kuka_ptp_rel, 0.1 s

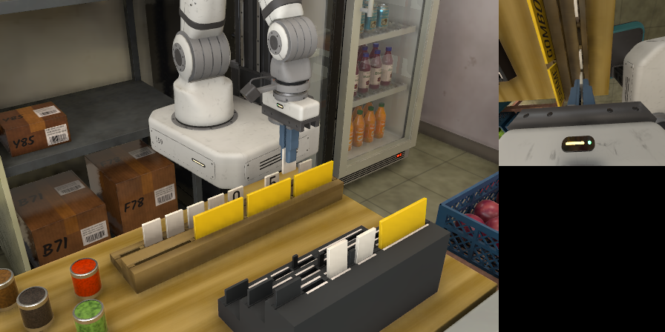R joints -79 10 134 0 36 85, 131 351 91, 0 1 -100, -10 -99 -1, 4. Torso joints 490. Base. Camera 787 950 558, -59 -64 -49, -73 68 -1

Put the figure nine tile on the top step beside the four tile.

PTP_REL {A1 0.82, A2 -0.89, A3 -2.83, A4 0.02, A5 3.73, A6 -0.84}
GRIP(0.0)
